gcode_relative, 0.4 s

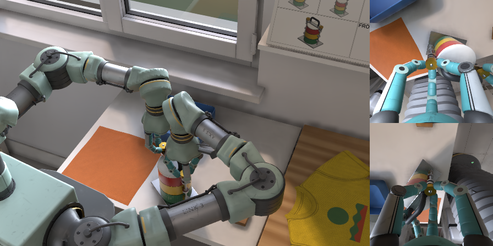R 418 -205 157, 0 0 -100, -93 37 0, 19, tips 0 -19 146, 14 5 145, -12 14 146. L 474 -95 157, 1 0 -100, 24 -97 0, 16, tips 0 20 145, 12 -13 146, -11 -4 145. Base. Camera -309 -677 1205, 60 38 -70, 50 -86 -4

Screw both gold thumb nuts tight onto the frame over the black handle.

T1 G91 G1 X2.1 Y1.4 Z0.9 A0.1 B0.2 C36.6 S24.4
T1 M100 (thumb) 0.0 -6.2 1.7
T1 M100 (index) 6.0 1.5 1.9
T1 M100 (middle) -5.8 7.5 2.4
T2 G91 G1 X1.2 Y-1.1 Z0.4 A-0.1 B0.4 C36.7 S22.4
T2 M100 (thumb) 0.0 6.8 1.5
T2 M100 (index) 6.1 -5.3 2.8
T2 M100 (middle) -6.7 -2.2 2.6
